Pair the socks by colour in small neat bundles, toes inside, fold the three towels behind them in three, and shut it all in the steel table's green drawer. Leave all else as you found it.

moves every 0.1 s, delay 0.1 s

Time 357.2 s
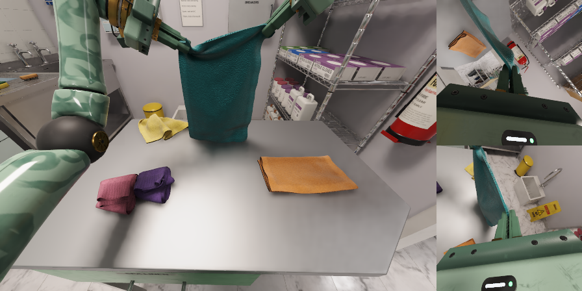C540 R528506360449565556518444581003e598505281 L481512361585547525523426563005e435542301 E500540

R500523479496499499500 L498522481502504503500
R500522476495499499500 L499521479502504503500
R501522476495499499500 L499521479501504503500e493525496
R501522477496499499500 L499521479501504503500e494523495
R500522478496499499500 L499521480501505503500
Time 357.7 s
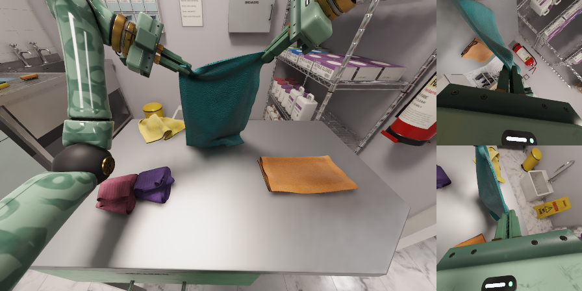C540 R528518351450570552517449585003e605509278 L481524353583550523529424558005e432556300 E500540

R500521477496499499500 L499521480501505503500
R500522477496499499500 L499521479501505503500
R500522478496499499500 L500520479501505503500
R501521478496499499500 L499520479501505502500
R500521477496499499500 L499519479500505502500
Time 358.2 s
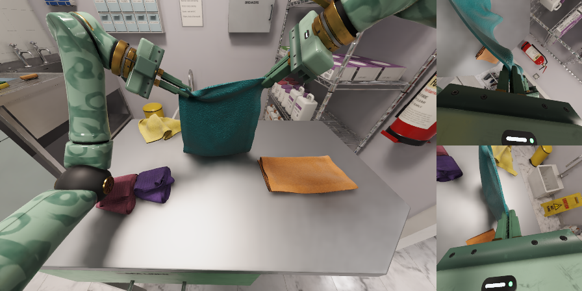C540 R528530341451573546515454588003e611514275 L481535344583553518537424554005e428568296 E500540

R500520476496499499500 L499519479500505503500
R500520477496499498500 L499519479501505503500e494516492
R500518478496499498500 L500517480501505503500
R500516481 L499515482501504502500
R500512484497500500500 L499512485500503502500
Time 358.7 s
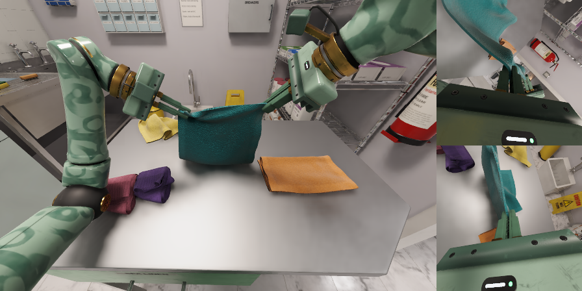C540 R528540329452577541512459591003e615517273 L481545334582556513544425549005e424577291 E500540

R500509488 L499509488500502502500
R500505493 L500505493
hold
L499500499500501500500
L499499499
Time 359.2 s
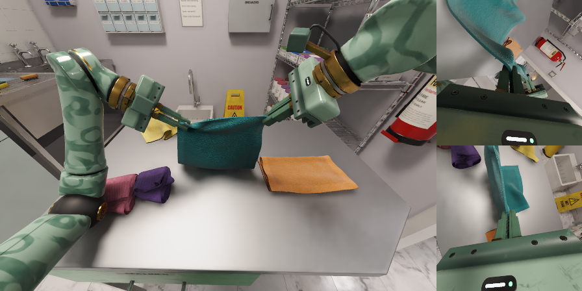C540 R528545324452578539512462592003e617519271 L481549329581557511546425548005e422580289 E500540

hold
hold
hold
hold
hold
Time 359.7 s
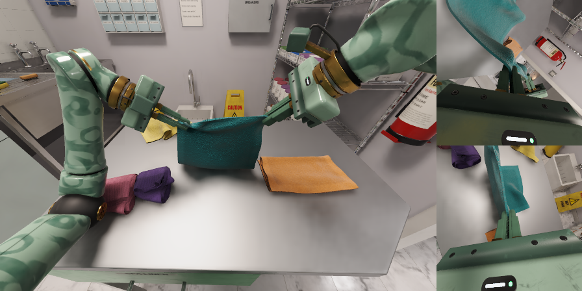C540 R528545324452578539512462592003e617519271 L480549329581557510546425548005e422580289 E500540

hold
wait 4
Le484494499
Le469488497
Le461482495
Le460478494
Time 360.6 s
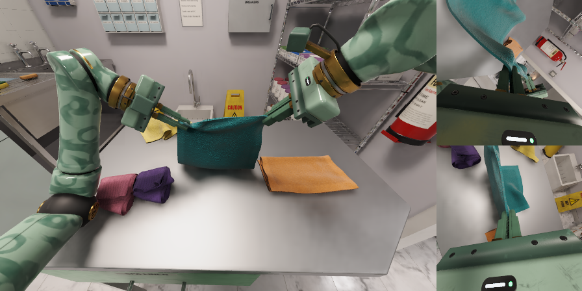C540 R528545324452578539512462592003e617519271 L480549329581558510547426548005e416578288 E500540

Le460474493
Le463472492
Le466468492
Le469466491
R501499499 Le473464491
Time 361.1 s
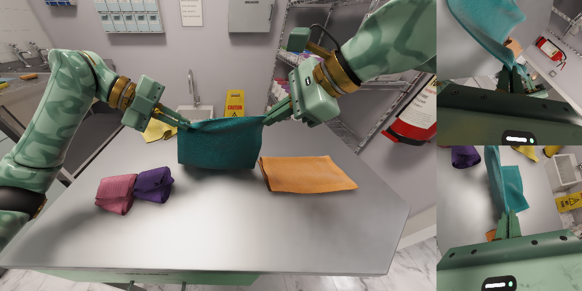C540 R528545324452578539512462592003e617519271 L481549329581558510547426547005e397565285 E500540

Le477463491
Le480463491
L499499500e484463491
Le487463491
Le490465491
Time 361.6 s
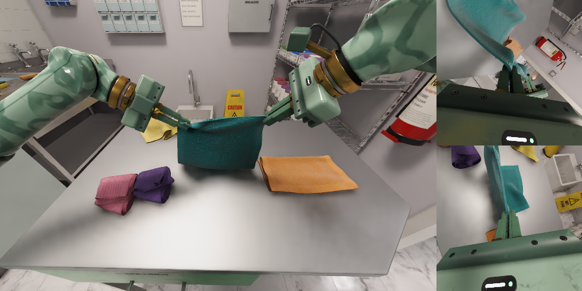C540 R528545324452578539512462592003e617519271 L481549329581557510547425547005e386547280 E500540

Le494464492
Le496466492
Le498466492
Le500466492
Le502468493
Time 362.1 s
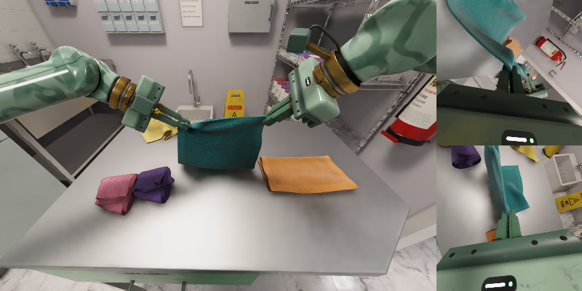C540 R528545324452578539512462592003e617519271 L481550329582557510546425547005e382530276 E500540

Re500500499 L499499500501500501500e503474494
Le503484495
L499500499
L499500499
hold
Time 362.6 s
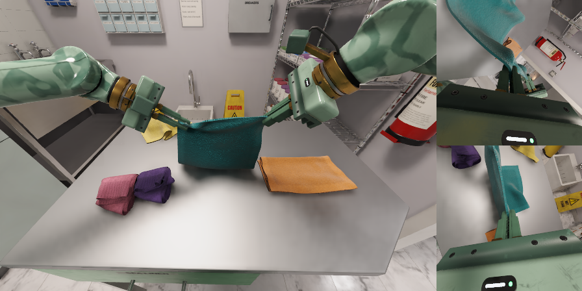C540 R528545325452578539512462592003e617519271 L480550329581557510547425547005e383519274 E500540

hold
hold
hold
hold
B496499500
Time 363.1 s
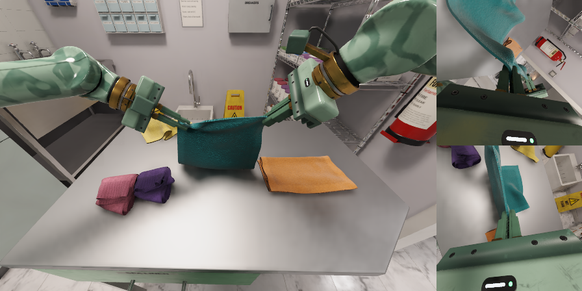C540 R528545325452578539512462592003e617519271 L480550329581557510547425547005e383520274 E500540

B485497500
L500499498 B471494500
B461492499
B462492499
B473495500
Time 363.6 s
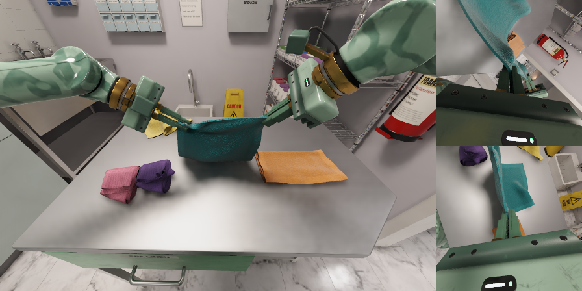C540 R528545325452578539512462592003e617519271 L481550329581557510547425547005e383520274 E500540

R500501502499499499500
hold
hold
hold
hold
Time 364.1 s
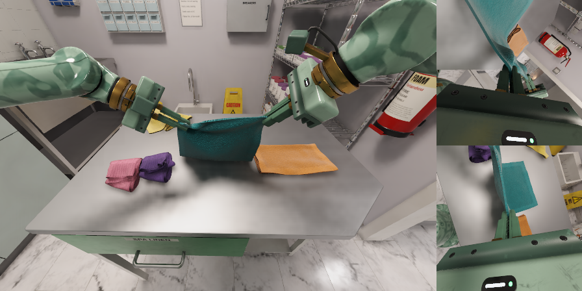C540 R528546324452579538511462592003e617519271 L480550329581557510547425547005e383520274 E500540

R500499499
hold
hold
hold
R500499499 L500499499500500500500
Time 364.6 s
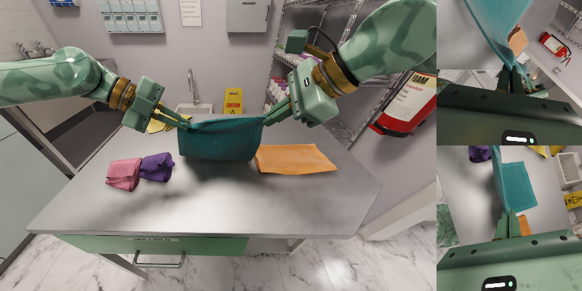C540 R528545325452579539511462592003e617519272 L480550329581557510547425547005e383520274 E500540

hold
hold
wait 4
R500501498 L500501499
R500506494498500499500 L499505495502501502500
R500512488496500498500e500500500 L499511489503503503500e495509498
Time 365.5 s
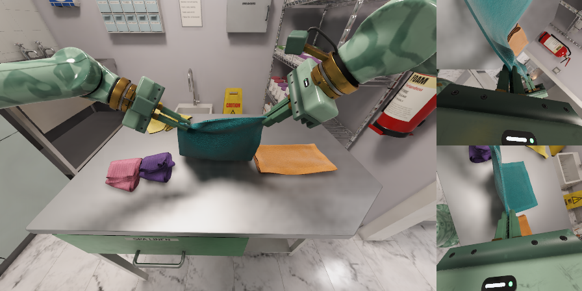C540 R528546324452579538511462592003e617519272 L481550329582557510547425547005e383520274 E500540

R500519482495499497500e501503500 L499516484505504505500
R500523479494498496500 L499521481506505506500
R500526477492499496500 L499522480506505506500
R500526477492499496500 L499523480506505506500
R499526477492499496500 L499523480506505506500
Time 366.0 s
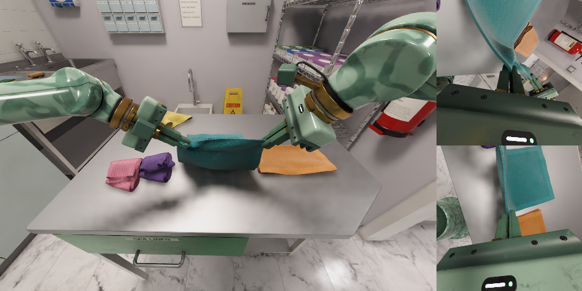C540 R527557315457585529508471595003e618521272 L480560321577563510556426536005e380523272 E500540

R500525477492499496500 L500523479506506506500
R500525477493499495500 L500523479505506506500
R500526477494499495500 L499523480505506506500e499498498
R499526478495499495500 L499523480505506506500e500499499
R500525478495499496500 L500523480505505506500
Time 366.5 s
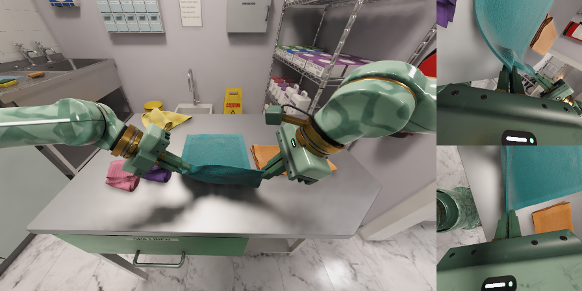C540 R527571303464591518505482598003e617524273 L480573311571569509566429523005e379524270 E500540

R500525478494499496500 L500522480505505506500
R500525478494499495500 L499521480505506506500
R500524480495499496500 L499519481504506505500
R500521483495499497500e496503505 L500517483504506504500
R500517486496500497500e494502506 L500513486504505503500
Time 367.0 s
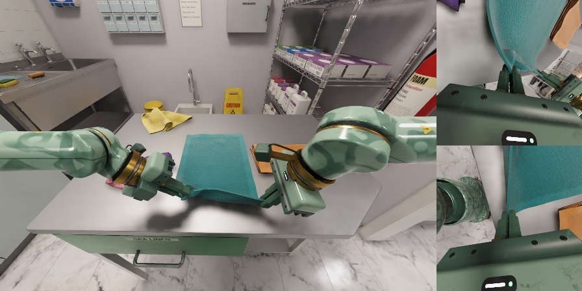C540 R527584293470595509502491600003e615527277 L480584301566575509574434510005e378526271 E500540

R500512489497500497500 L500510489503504503500e502498502
R500507493 L499505494
L500501497
hold
hold
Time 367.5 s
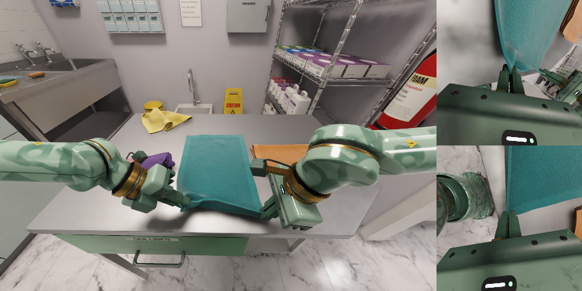C540 R527589289473596506502494600003e614528278 L480587297564577508577436505004e379526271 E500540

R500499500499500500500
hold
R500500496498499500516 L496500498500500501514
R501501491496499499500 L488502495500500503500
R501499487495499498521 L482501493499499504508
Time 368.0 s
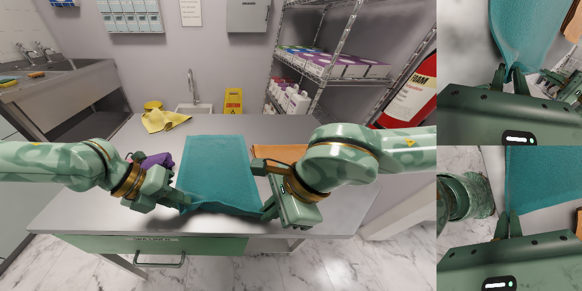C540 R527589288473596503501497600018e614528278 L479588296563577508577437505018e378526271 E500540

R501496487495499497500 L479498493497497504500
R500489491497499498505 L482491496494494505505
R499481497499500499500 L488483499491490506500
R498478502500500499506 L494479502489487507505
R498480504500500498500 L496481504488486507500e511475504
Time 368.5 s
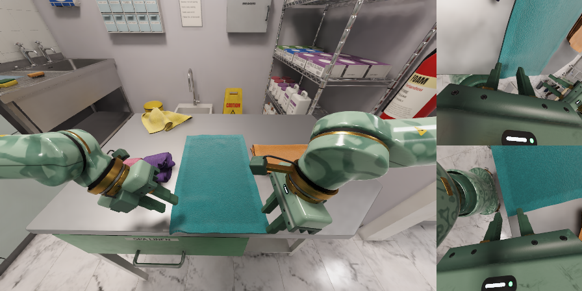C540 R527583284476597498500502600038e613526279 L470583295555583507581445520037e374524264 E500540

R497485505500500499503 L497486505489485507504e513474505
R497490506500500499500 L498490505491484506500
R497493507500500499504 L500492506492484506504
R497494510 L500493507492483505500e510490507
R497495512501500499504 L500494508493483505503e510491507
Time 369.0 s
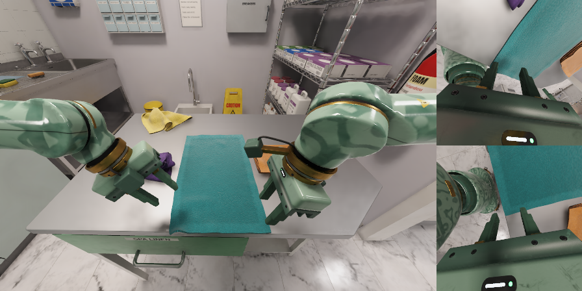C540 R526577288479598498500502600045e610521280 L469577298544590505576460551045e380512266 E500540

R497495514 L501495508493483505500e514488508
R496495516501500499503 L502495509492483505504e515488509
R496496518 L502496510492483505500e515493511
R496497520500500498504 L502497511493483505504e515493511
R496497522 L504497511493483505500e517491511
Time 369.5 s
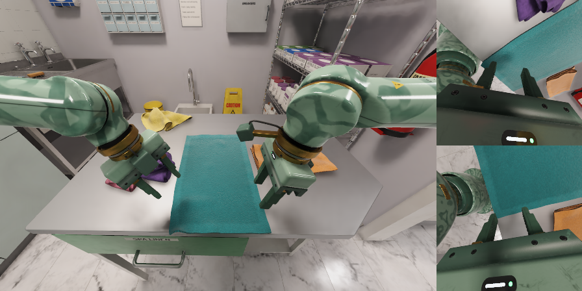C540 R524575296480598498500502600056e606520282 L470575302534594504559475577056e387507270 E500540

R497498522501500499503 L505498511493484505503e518492512
R497499521 L505499511493486505500e517495512
R497498519501500499500 L505499510494488504500e514496510
R497499515 L504499507496490503500
R498499510 L503499505498493502500
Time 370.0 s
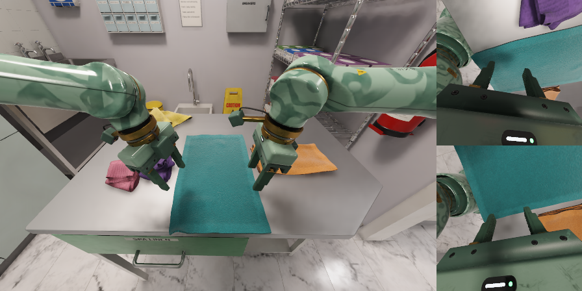C540 R522574307482598499500501600059e601518285 L472574308525597500538490592059e395503276 E500540

hold
hold
hold
R499501503 L502501502499496501500
R499504507501500499500 L504504505498491501500e506502506
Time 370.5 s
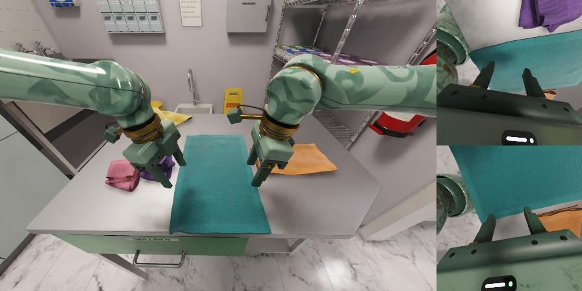C540 R522574309482598499500501600059e600518286 L473574309524597500534491594059e398502277 E500540

R499509510501500498500 L505510508497486502500e508506510
R498513510 L504514508497484503500e511505511
R499518508500499498500 L504518507496483504500e516501511
R500521505501499498500 L503520504496483503500
R500523503 L501522501498488502500
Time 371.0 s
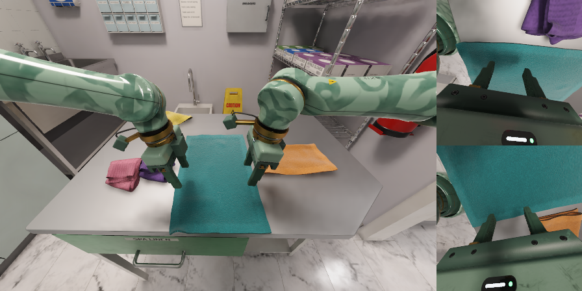C540 R521581314486599500499500600059e597520288 L475581313519598500508499600059e403504282 E500540

R499524501 L500522500500494501500
R500522500 L500521499
R500518499 L500517499
R500511499 L500509499500500500500
L500503499
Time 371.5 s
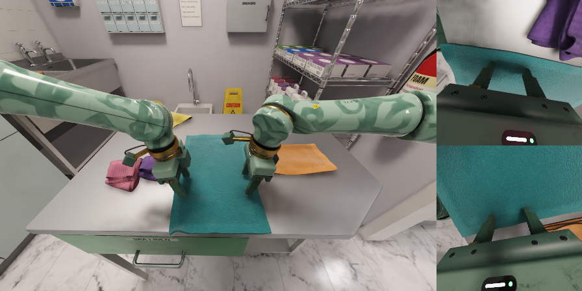C540 R521592314486599500499500600059e596526290 L475592313518598500499500600059e406507286 E500540

hold
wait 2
R500501499 L500501500
R500502499
R499503500 L501502499
R499503500 L501502499
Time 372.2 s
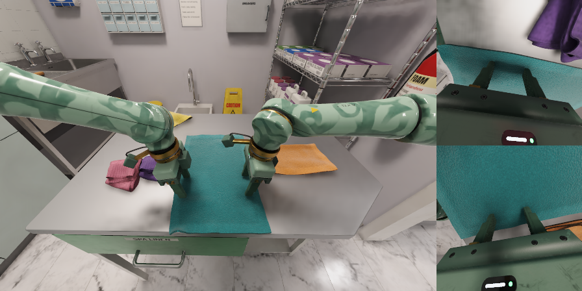C540 R521593314486599501499499600059e597527291 L475592314518598500499500600059e406508286 E500540

R499503499 L500502499
R500503499 L500502499
R500503499 L500502499
R500503500 L501502500
hold
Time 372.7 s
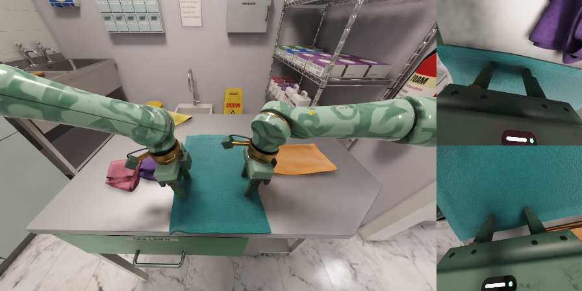C540 R521595314486599501499499600059e596528291 L476594314518598500499500600059e407508287 E500540

hold
L500502499
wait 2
R500502499500500500495 L500502500500500500495
hold
R500503500
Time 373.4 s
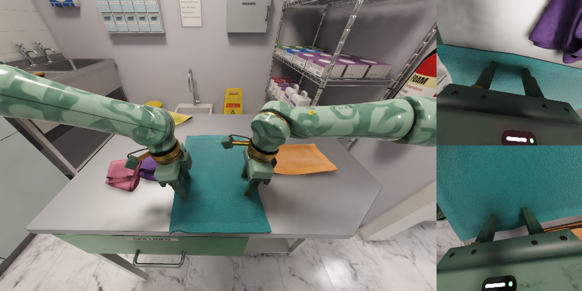C540 R521595314486599500499500600054e596528291 L476594314518598501499500600054e407508287 E500540

hold
R500502500500500500494 L500502499499500500493
hold
R500503500500500500494 L500502500500500500495
hold
R500502500501500500493 L500503500500500500493
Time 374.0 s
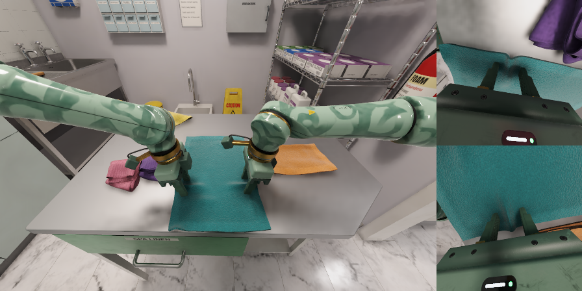C540 R521595314486599500499500600042e596528291 L476594314518598500499500600042e407509287 E500540

hold
R500503500500500500494 L500502499500500500494
hold
R500503500500500500494 L500503500499500500494
hold
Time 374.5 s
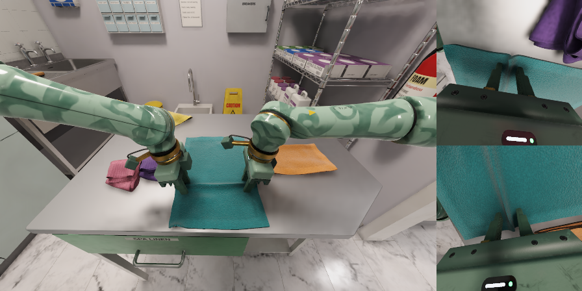C540 R521595314486599500499500600029e596528291 L476594314518598501499499600029e407508287 E500540

R500503500500500500494 L500502500500500500494
hold
R500502500500500500493 L500503500500500500493
hold
R500503500500500500496 L500502500500500500495
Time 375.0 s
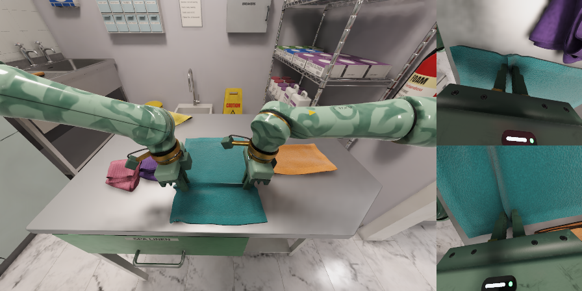C540 R521595314486599501499499600012e596528291 L476594314518598501499500600012e407509287 E500540

hold
hold
L500503500
hold
hold
hold
hold
L500502500
hold
L500503500
hold
hold
hold
hold
L500502500
hold
L500503500
hold
hold
hold
hold
L500502500
hold
L500503500
hold
hold
hold
hold
hold
hold
L500502500
hold
R500503500 L500503500
hold
hold
hold
hold
hold
hold
L500502500
hold
L500503500
hold
hold
hold
hold
hold
hold
L500502500
hold
L500503500
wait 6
R500500500 L500500500
hold
hold
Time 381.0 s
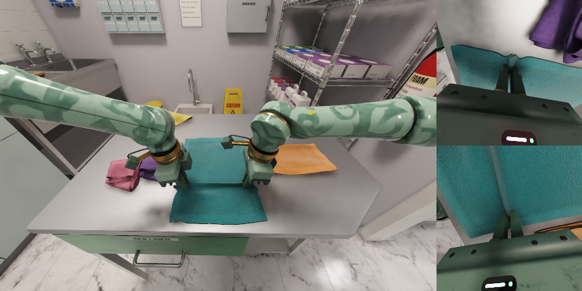C540 R521595314486599501499499600008e596528291 L476593314518598501499500600006e407508287 E500540

hold
hold
R500500500 L500500500
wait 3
R500500499500500500507 L500500499500500500508
hold
hold
